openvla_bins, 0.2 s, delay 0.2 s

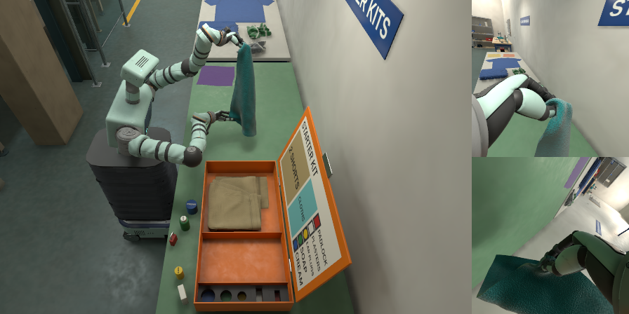R -21 -211 1619, 96 21 18, 1 -69 73, 0, tips 11 33 105, 18 41 105, 3 42 105. L 40 -504 1350, 79 46 40, -14 77 -62, 0, tips 11 -30 105, 18 -41 105, 3 -41 106. Base. Camera 1238, 0 -67 -74

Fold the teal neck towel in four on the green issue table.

127 131 119 117 119 123 0 128 128 128 128 128 128 128 128 128 127 122 138 135 136 141 0 128 128 128 128 128 128 128 128 128 128 128 128
